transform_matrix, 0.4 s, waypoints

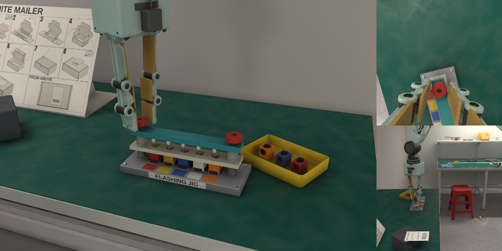R 737 -303 111, 0 0 -100, 93 -37 0, 36. Camera 109 -652 416, 84 33 -42, 36 -93 -1
matrix: 0.369 0.929 0.000 0.737 0.929 -0.369 -0.004 -0.303 -0.004 0.002 -1.000 0.111; gripper: 0.036

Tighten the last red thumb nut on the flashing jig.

matrix: -0.270 0.963 -0.002 0.737 0.963 0.270 0.001 -0.303 0.001 -0.002 -1.000 0.111
